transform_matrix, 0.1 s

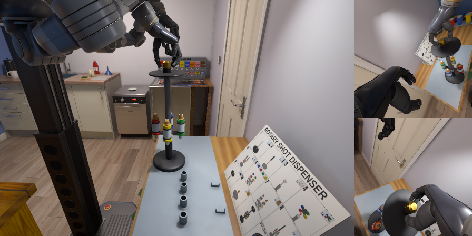R 420 -36 473, -1 -1 -100, 91 41 -1, 38, tips 15 20 124, 24 74 125, 6 73 125, -10 41 60, -21 40 54. L 409 215 533, 0 0 -100, -82 57 0, 44, tips 15 -17 124, 23 -76 125, 7 -76 125, -10 -40 66, -22 -39 60. Base. Camera 485 -734 565, -3 91 -42, 100 4 0
right matrix: -0.412 0.911 -0.008 0.420 0.911 0.412 -0.007 -0.036 -0.003 -0.010 -1.000 0.473; gripper: 0.038; thumb: 0.015 0.020 0.124; index: 0.024 0.074 0.125; middle: 0.006 0.073 0.125; ring: -0.010 0.041 0.060; little: -0.021 0.040 0.054
left matrix: -0.569 -0.823 0.003 0.409 -0.823 0.569 0.001 0.215 -0.002 -0.002 -1.000 0.533; gripper: 0.044; thumb: 0.015 -0.017 0.124; index: 0.023 -0.076 0.125; middle: 0.007 -0.076 0.125; ring: -0.010 -0.040 0.066; little: -0.022 -0.039 0.060
base: 0.000 0.000 0.000

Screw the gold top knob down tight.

right matrix: -0.770 0.638 -0.007 0.420 0.638 0.770 -0.001 -0.037 0.004 -0.005 -1.000 0.474; gripper: 0.039; thumb: 0.015 0.019 0.124; index: 0.023 0.074 0.125; middle: 0.006 0.074 0.125; ring: -0.010 0.040 0.064; little: -0.022 0.040 0.056
left matrix: -0.568 -0.823 0.002 0.410 -0.823 0.568 0.001 0.215 -0.002 -0.001 -1.000 0.532; little: -0.021 -0.039 0.060
